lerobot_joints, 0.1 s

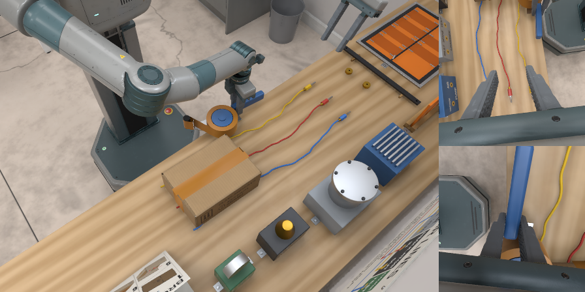R joints 78 -14 -109 83 -101 72 18, 446 220 49, 1 1 -100, 99 -12 0, 22. L joints 84 72 -76 88 -68 91 -73, 568 476 310, 0 -42 -91, -100 0 0, 50. Torso joints 795. Base. Camera 981 -294 1053, -39 32 -87, 61 79 2
{"right_j1.pos": 78.2, "right_j2.pos": -13.9, "right_j3.pos": -109.3, "right_j4.pos": 83.2, "right_j5.pos": -100.6, "right_j6.pos": 72.0, "right_j7.pos": 17.5, "right_grip.pos": 17, "left_j1.pos": 84.1, "left_j2.pos": 72.0, "left_j3.pos": -76.2, "left_j4.pos": 87.7, "left_j5.pos": -68.2, "left_j6.pos": 90.9, "left_j7.pos": -72.6, "left_grip.pos": 39, "t1.pos": 795.3, "forward.pos": 0.0, "left.pos": 0.0, "turn_left.pos": 0.0}

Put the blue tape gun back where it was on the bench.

{"right_j1.pos": 78.3, "right_j2.pos": -8.1, "right_j3.pos": -110.2, "right_j4.pos": 99.4, "right_j5.pos": -105.1, "right_j6.pos": 74.0, "right_j7.pos": 43.5, "right_grip.pos": 0, "left_j1.pos": 84.1, "left_j2.pos": 72.0, "left_j3.pos": -76.2, "left_j4.pos": 87.6, "left_j5.pos": -68.3, "left_j6.pos": 90.9, "left_j7.pos": -72.6, "left_grip.pos": 39, "t1.pos": 795.4, "forward.pos": 0.0, "left.pos": 0.0, "turn_left.pos": 0.0}
